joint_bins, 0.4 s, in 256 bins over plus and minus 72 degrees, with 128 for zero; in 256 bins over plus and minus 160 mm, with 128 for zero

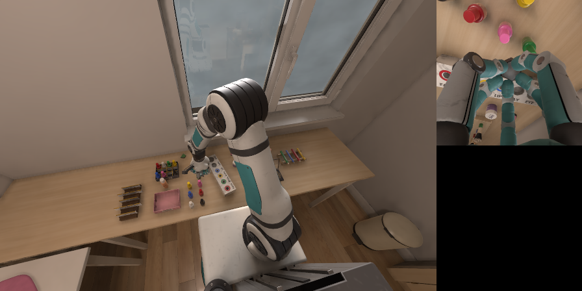R joints -24 28 123 1 28 45, 455 177 136, 0 1 -100, 93 -37 0, 18, tips 0 -17 145, 19 -8 146, 10 14 145, -12 12 144, -18 -3 144. Torso joints 746. Base. Camera 17 172 907, 62 -14 -77, -21 -98 0

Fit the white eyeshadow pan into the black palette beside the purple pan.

153 119 144 129 121 57 4 128 128 128 128 128 128 128 128 128 128 128 128 128 128 128 128 128 128 128
